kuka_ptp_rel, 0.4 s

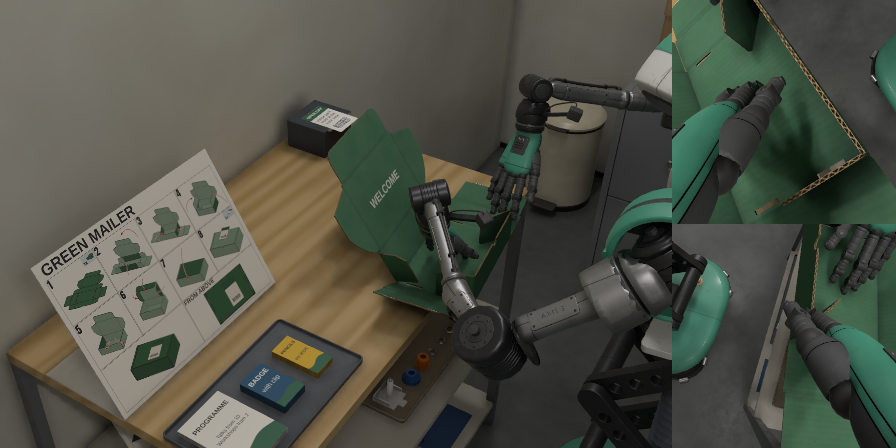R joints 49 57 -41 109 86 -94 -32, 402 -235 878, -26 -30 -92, 19 92 -35, 25, tips 55 104 74, 30 139 101, 1 148 108, -18 145 98, -40 123 85. L joints 55 28 -54 94 66 -89 -33, 465 66 821, -8 31 -95, -8 95 32, 30, tips 56 -104 74, 27 -143 96, 1 -156 97, -18 -145 97, -39 -120 89. Torso joints 234. Base. Camera -70 1288 1954, 43 -67 -60, -84 -53 -1

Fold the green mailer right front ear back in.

R: PTP_REL {A1 1.31, A2 -5.21, A3 -2.47, A4 0.72, A5 -3.19, A6 -0.24, A7 4.84}
R: GRIP(31.4)
R: SET_index({index_x -1.8, index_y 0.2, index_z -0.2})
R: SET_middle({middle_x 1.5, middle_y 6.5, middle_z -7.8})
R: SET_ring({ring_x -0.2, ring_y 1.3, ring_z -1.6})
L: PTP_REL {A1 0.07, A2 -0.15, A3 -0.06, A4 -0.14, A5 -0.05, A6 -0.03, A7 0.04}
L: GRIP(27.8)
L: SET_middle({middle_x 1.3, middle_y 0.2, middle_z 1.1})
